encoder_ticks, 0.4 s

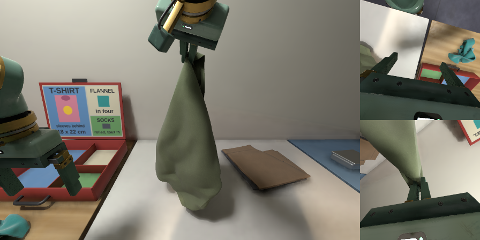R joints 152 13 -89 84 -132 107 -123, 572 -19 499, 82 0 -57, 19 94 27, 6. L joints 144 63 -99 124 164 -126 107, 397 270 262, 0 0 -100, 0 100 0, 110. Torso joints 202. Base. Head 0 24. Camera 222 0 488, 91 0 -41, 0 -100 0
3778,2194,1033,3003,549,3266,644,6,3684,2763,919,3458,3912,610,3270,110,202,0,0,2048,2048,2323

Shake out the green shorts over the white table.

3778,2194,1034,3004,549,3266,645,7,3684,2763,919,3459,3912,610,3270,110,202,0,0,2048,2048,2323
